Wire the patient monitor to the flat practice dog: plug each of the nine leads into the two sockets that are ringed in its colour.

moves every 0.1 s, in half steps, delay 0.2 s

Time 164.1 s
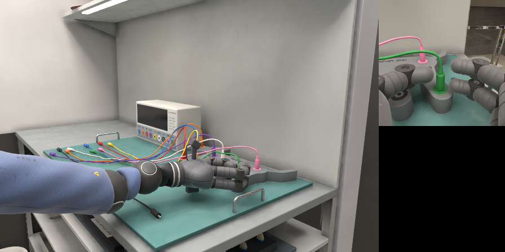C511 R534570443589508545545504411020t500478659i515521660m485521660e403523317

R466478483486490502500
R460466479474480504500e519434414
R456460473464470507500e530402395
R449466467454462509500e532380389
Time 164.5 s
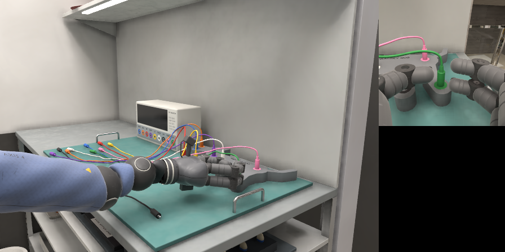C511 R528567440587513548549499413020t500478659i515520660m485521660e403517306

R443478463450456511500e532370399
R439490457446454513500e535366415
R435500453444454513500e537368433
R433508453444454513500e539376457
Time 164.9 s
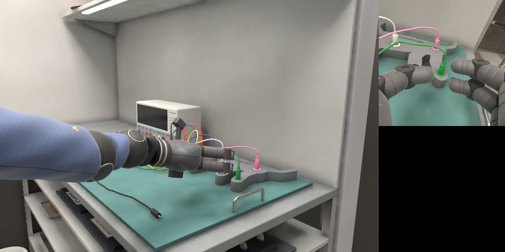C511 R517561433571535562570477433020t500478659i515520660m485521660e410492285

R433508455444454515500e544380477
R433508453444454515500e548384495
R433510455444454515500e554388513
R433508455444456513500e559394531
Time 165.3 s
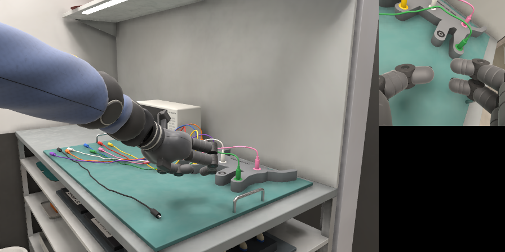C511 R503564423547564561588463470020t500478659i515520660m485521660e417468279

R435508455442456513500
R435510455440456515500
R437512461442456515500
R445516469442454513500e572430605
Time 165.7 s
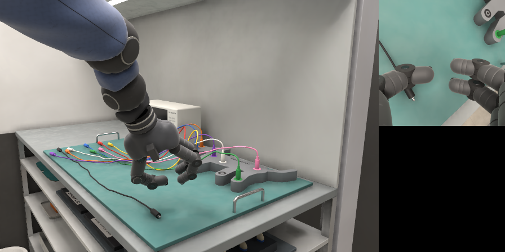C511 R489567413525587542594467512020t500478659i515520660m485521660e428449286

R458524477444458513500e572442623
R474526486448464511500e566462633
R486526494458470509500e552480621
R494518500470478506500e536490593
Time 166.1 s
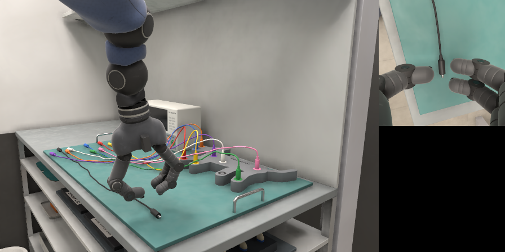C511 R478572405509599511586486550020t500478659i515520660m485521660e441438307

R498512502482488504500e521498562
R500504502490494502500
hold
hold
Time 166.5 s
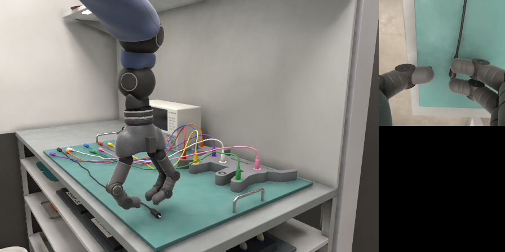C511 R477576405505600495578500562020t500478659i515520660m485521660e446436320

R502498508500504500500
R506498514500506500500
R508498518500508500500
R510498520500508498500
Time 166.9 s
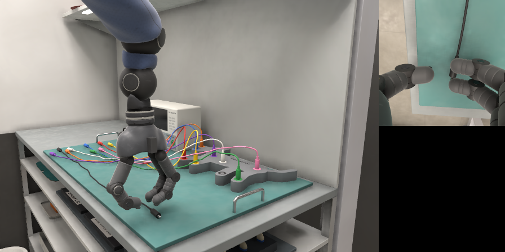C511 R478576405504600494579500561020t500478659i515520660m485521660e447436322

R510498516500508498500
R508498514500506500500
R504496508500504500500
hold
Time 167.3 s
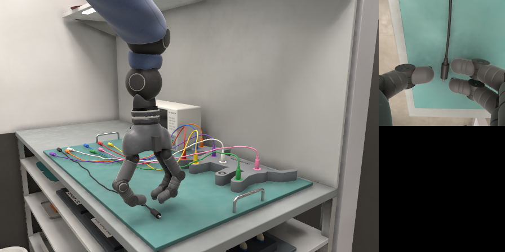C511 R481576409504600494582500557020t500478659i515520660m485521660e447437325

hold
hold
R498512502
R498526502
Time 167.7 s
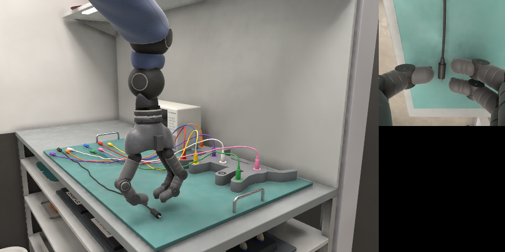C511 R481576409504600494583500556020t500478659i515520660m485521660e447438325

R498530502
R500522502
R498518502e502510510
R498512502e502504508
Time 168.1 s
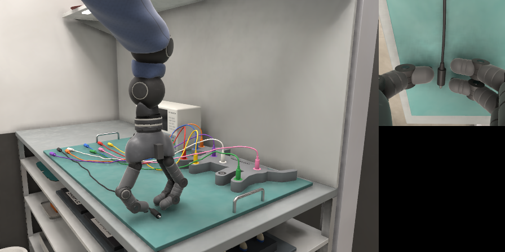C511 R481582409504600493583500556020t500478659i515520660m485521660e447442326

R498504502e500506502
hold
Ri500501501
hold
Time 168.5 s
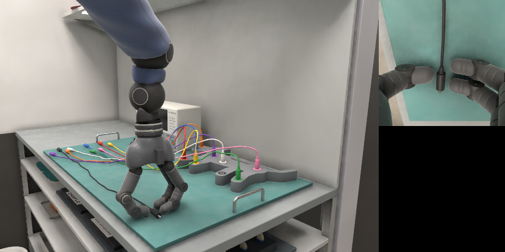C511 R481583409504600494583500556020t500478659i515520659m485521660e447442327

R496500500498500500500t500504500i500497501m500496500
Rt500505500i500496501
Rm500496500
Rt500504500i500496501m500496501
Rt500503500i500496501m500496501
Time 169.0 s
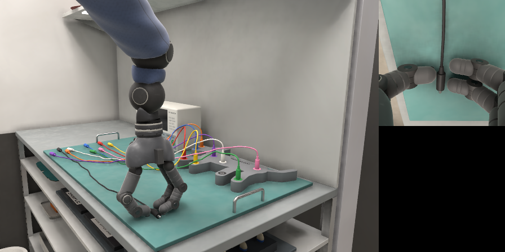C511 R481583409505600493583500556013t500482659i515518659m485517660e448442327

Rt500503500i500496501m500495500
Rt500499500i500496501m500500499
Ri500495500
R498502500
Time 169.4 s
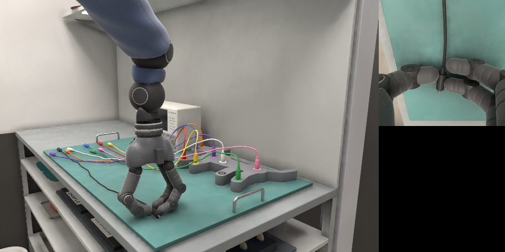C511 R481583409505600493583500556007t500484659i515514660m485514660e448442327

Ri500495500
hold
Ri500496501
Ri500496501
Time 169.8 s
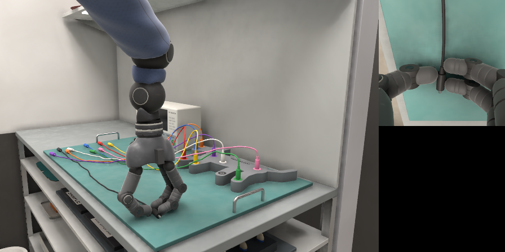C511 R481583409504600493583500556008t500483659i515511659m485515660e448442327

Ri500495501
Ri500498500
Rt500508496i500495497m500495498
Rt500515492i500490494m500489495
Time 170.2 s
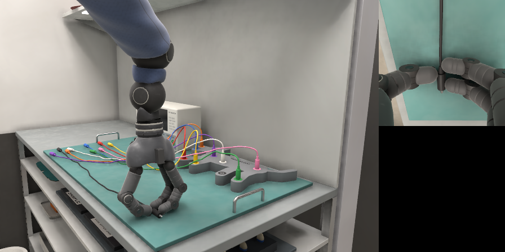C511 R482583409505600494583500556007t500482659i515508660m485516660e448442327

Rt500520488i500486491m500485492
Rm500485492
Ri500485491
Rm500485492
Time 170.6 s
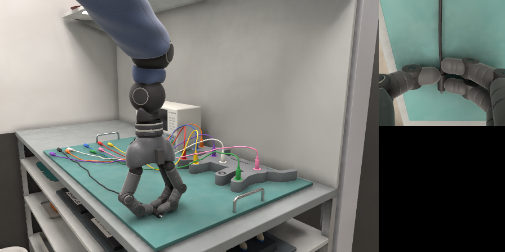C511 R481583409504600493583500556002t500487657i515508659m485514659e448442327

Rt500517489
hold
R496500500
R496494500
R498484502
R504466506508506498500t500516490i500485492
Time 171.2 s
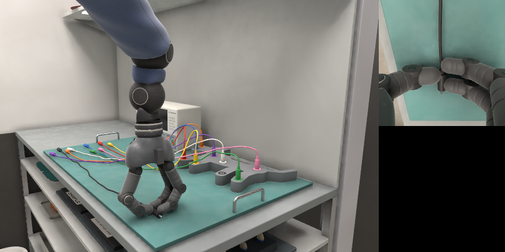C511 R481583409504600493583500556002t500487658i515508659m485514659e448442327

R510448514516512496500t500513492i500488494m500488494
R518434522528522492500
R526428530540532489500m500489495e464498399
R533426537550538487500t500515491i500487493m500487494e454514389
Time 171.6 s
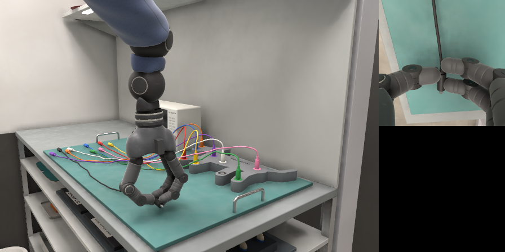C511 R484574412508600504587492548002t500487658i515508660m485514659e445439318

R539428543554542485500t500517489i500485491m500486492e446534389
R541438549556544485500t500518488i500484490m500484491e440560397
R547452555558544483500t500519488e441576415
R553472563558544483500e443596437
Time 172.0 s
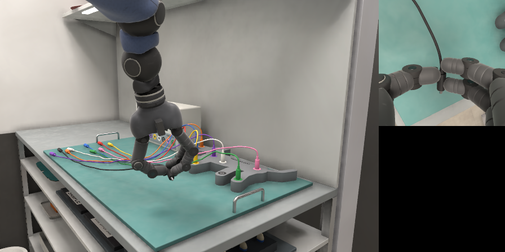C511 R492559421523591534595471513001t500487658i515508660m485513660e435444296

R557488569560544483500e445614459
R559498571560544483500e448628481
R561502575560546481500e450640503
R561504575560546481500e454646527
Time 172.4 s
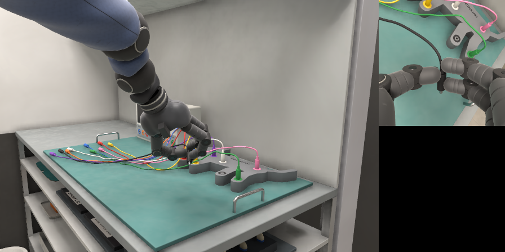C511 R505555435546569556589465471001t500487659i515508660m485513660e426465289

R559506573560546481500e457650553
R553512565560548481500e455654575
R545520553558546481500e451652591
R533530537552542483500e450640597
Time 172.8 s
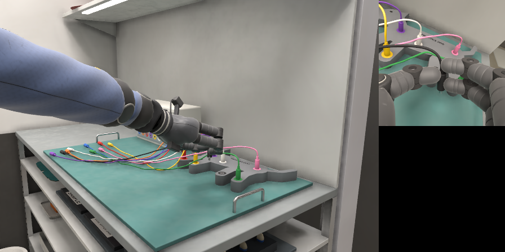C511 R519556450571538559569476432001t500487659i515508660m485513660e418493299

R522532526546538485500e452620599
R512526514532528487500
R504518508520518490500
R500508504510510494500
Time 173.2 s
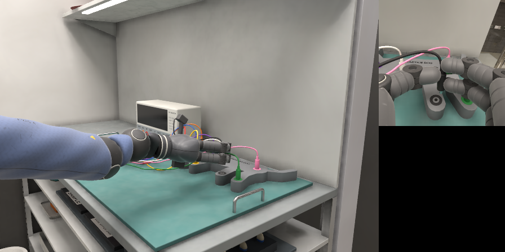C511 R525561455587515548549496413001t500487659i515508660m485513660e410516316

hold
hold
hold
R498500504500502500500
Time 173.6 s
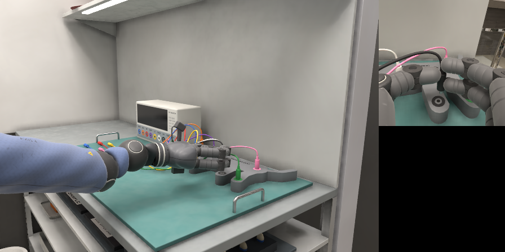C511 R525563455589511545545498411001t500487659i515508660m485513660e408520320

hold
hold
R498496502
hold
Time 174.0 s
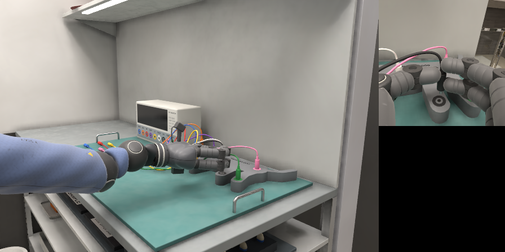C511 R525563455589511544544499410001t500487659i515508660m485513660e407520321

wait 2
R500504504502500500500
R502512506
R500516504502500502500
R498516504
R498516502t500516490i500486492m500486493e500502506
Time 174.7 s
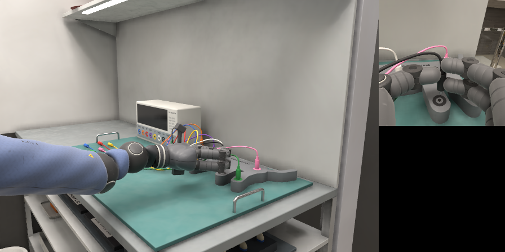C511 R525565456589510544544500410001t500487659i515508660m485513660e407521322

R496516502t500514491i500488493m500488494e502502506
R496514500
R494514500
R492520498t500515490i500487493m500487493
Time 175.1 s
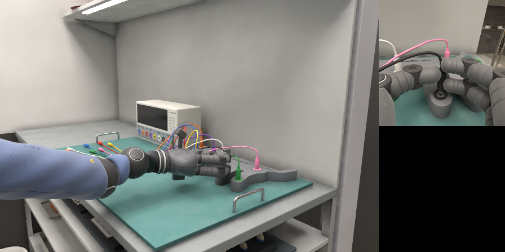C511 R525568456589511544544500410001t500487659i515508660m485513660e406522323

R492526498t500517489i500485492m500486492
R494524500t500518487i500484490m500484490
R494518500t500519487i500483490m500483490
R496510500
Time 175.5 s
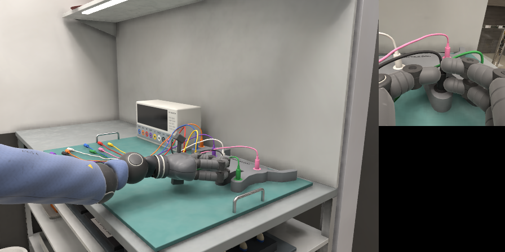C511 R525570456589510544544501410001t500487659i515508660m485514661e405524324

R496502500e504494494
R496500500
hold
hold
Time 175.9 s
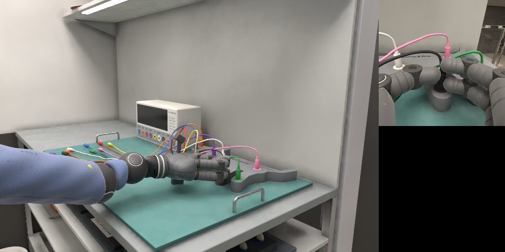C511 R525570456589511544544501410001t500487659i515507660m485513661e406523323

R496496502
R496496502500500500500
hold
hold
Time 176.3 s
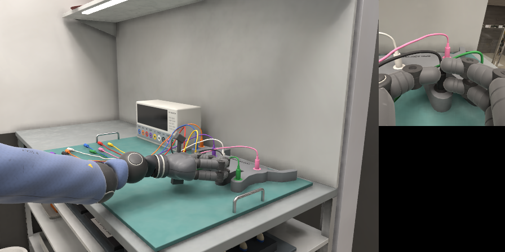C511 R525570456589511544544500410001t500487659i515507660m485513661e406523323

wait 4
R498498502
Rt500512491i500491494m500489493
R498500502t500500497i500504499m500500497
Rt500492500i500512500m500507499
Rt500491500i500514500m500508499
Rt500491501m500508500
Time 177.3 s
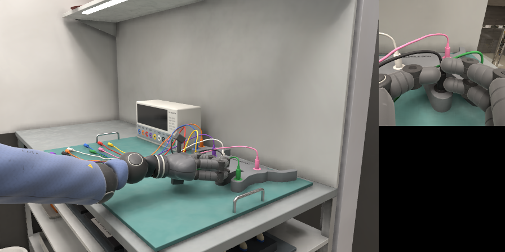C511 R525570456589510544544501410003t500486658i515509659m485514660e406523323

Rt500496500i500505500m500503500
Rt500499500i500501500
Rt500501500m500499500
R500496502
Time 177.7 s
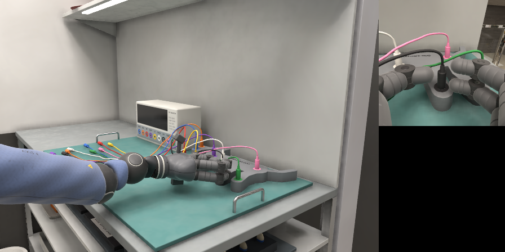C511 R525570456589511544544501410021t500478658i515521660m485521660e406523323

hold
R494494500
R486492496498498500500
R476488490494496496500
R468480485490490492500
R460468483480480484500e513458438
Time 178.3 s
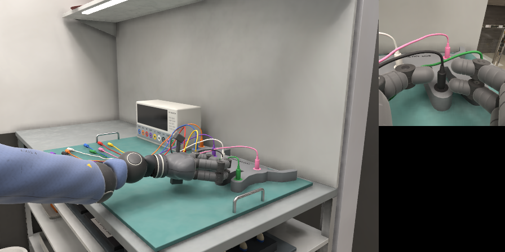C511 R523569455589511545545500411020t500478658i515521660m485521660e405522320

R456458479470472478500e525434422
R450456477462464473500e529416412
R444462477456458471500e529404412
R438468479453454469500e529398416
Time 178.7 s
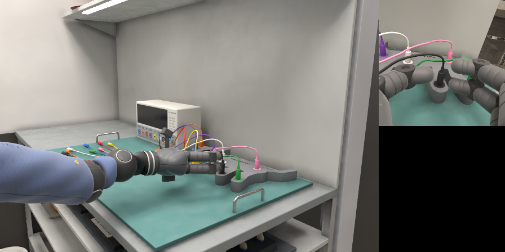C511 R515563451582509556556479420020t500478658i515521660m485521660e409511305

R432472479453454467500e529394424
R428476477453454467500e527390432
R430478479453454469500e527388442
R432480481453454469500e527386452
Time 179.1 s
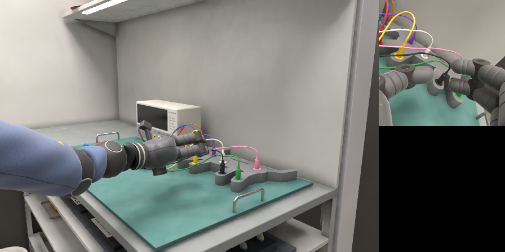C511 R501557446565514575567442453020t500478658i515521660m485521660e414489289

R434480481455452467500e527386462
R440480483457452467500e528390474
R444486485459452465500e530392486
R446488487459450465500e532392495
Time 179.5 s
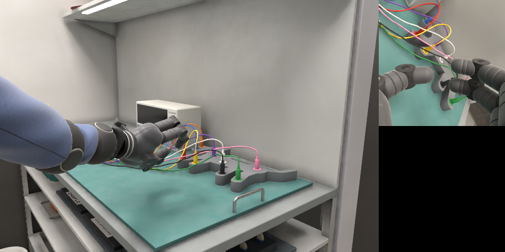C511 R487553441544528585558418497020t500478658i515521660m485521660e419467281

R450488487461450465500
R450488487461450463500e518418498
R448486487461450463500e516422502
R448486487461450465500e514430504
